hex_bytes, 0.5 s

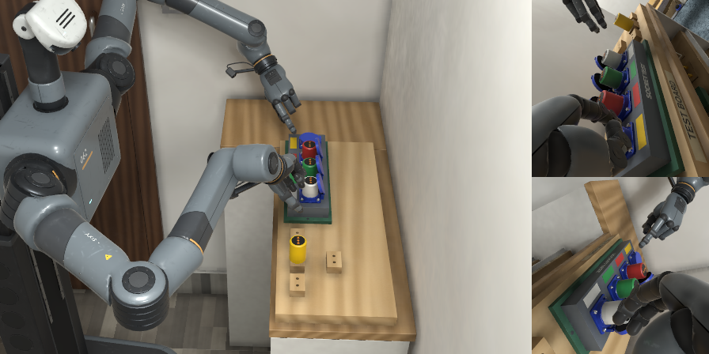R 74 1023 1184, 53 85 1, -3 0 100, 56, tips 17 10 124, 27 83 125, 6 83 125, -13 40 66. L 71 1070 1554, 46 89 -2, -26 16 95, 0, tips 35 -77 95, 29 -110 121, 6 -40 64, -13 -38 59. Base. Camera 1175, 0 63 77, 100 -1 0

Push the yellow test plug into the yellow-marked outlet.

8C93F789E8457E689168B80080080080080080080080080080080080085F82B85380C78E7EDFFF800800800800800800800800800800800800800800800
